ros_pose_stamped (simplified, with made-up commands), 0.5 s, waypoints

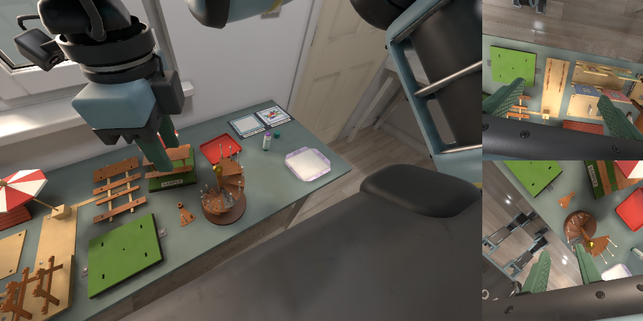R 386 -6 327, 0 0 -100, 92 -39 0, 38. L 324 389 291, 0 0 -100, 0 100 0, 110. Base. Head -26 51. Camera 184 -33 521, 56 -27 -78, -43 -90 0
right_pose: {position: {x: 0.3862, y: -0.0057, z: 0.3275}, orientation: {x: -0.833, y: -0.554, z: 0.000, w: 0.001}}
right_gripper: {position: 0.0375}
left_pose: {position: {x: 0.3239, y: 0.3889, z: 0.2910}, orientation: {x: -0.001, y: 1.000, z: 0.000, w: 0.002}}
left_gripper: {position: 0.1100}
base: {forward: 0.0000, left: 0.0000, turn_left: 0.000}
head: {pan: -0.447, tilt: 0.896}

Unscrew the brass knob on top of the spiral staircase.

right_pose: {position: {x: 0.3964, y: -0.0285, z: 0.3272}, orientation: {x: -0.982, y: -0.191, z: 0.000, w: 0.002}}
left_pose: {position: {x: 0.3236, y: 0.3888, z: 0.2903}, orientation: {x: -0.001, y: 1.000, z: 0.000, w: 0.002}}
base: {forward: -0.0001, left: -0.0001, turn_left: 0.000}
